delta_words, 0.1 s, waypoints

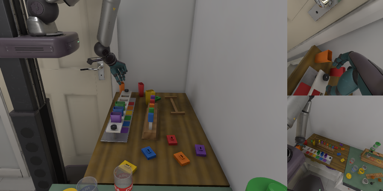R -128 366 995, 35 94 -5, 12 1 99, 55, tips 15 12 124, 23 82 125, 6 82 125, -10 40 66, -22 39 59. Camera 493, 0 42 91, 100 -1 0

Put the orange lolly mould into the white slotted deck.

R left 6 down 16 away 71 ccw 25 tipright 1 close 1t500500500i500500500m500500500r500500499l500500499
